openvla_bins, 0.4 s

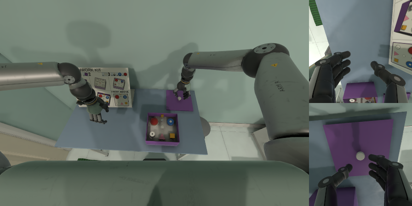R 200 -57 809, 1 56 83, 100 4 -4, 39, tips 0 -29 145, 23 28 147, 0 28 146, -23 28 147. L -300 73 631, 1 56 83, 21 -81 55, 49, tips 0 34 145, 23 -33 146, 0 -33 147, -23 -33 147. Base. Head 0 56. Camera 1502, 0 -56 -83

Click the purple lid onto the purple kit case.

129 124 135 128 128 128 80 128 128 128 128 128 128 128 128 128 128 128 128 128 128 128 128 128 128 101 128 128 128 128 128 128 128 128 128 128 128 128 128 128 128 128 128
